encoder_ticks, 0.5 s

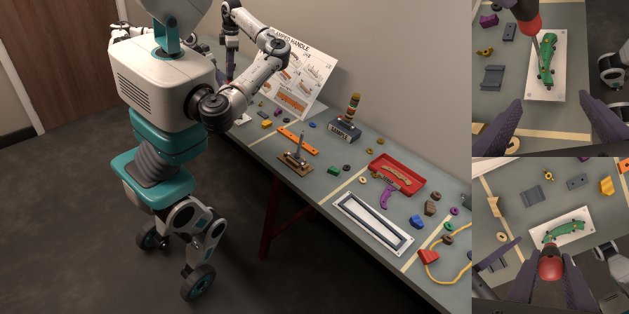R joints 102 -4 -83 74 -80 99 -64, 425 88 208, 0 0 -100, -60 -80 0, 33. L joints 63 66 -71 115 101 -62 -42, 412 161 70, 6 -57 -82, -99 -10 0, 90. Torso joints 324. Base. Camera -446 -780 889, 53 49 -70, 71 -71 5
3210,2004,1102,2888,1140,3172,1319,33,2764,2799,1243,3362,3194,1342,1567,90,324,0,0,2048

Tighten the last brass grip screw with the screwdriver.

3189,2004,1131,2891,1111,3198,611,0,2764,2799,1243,3361,3194,1342,1568,90,324,0,0,2048
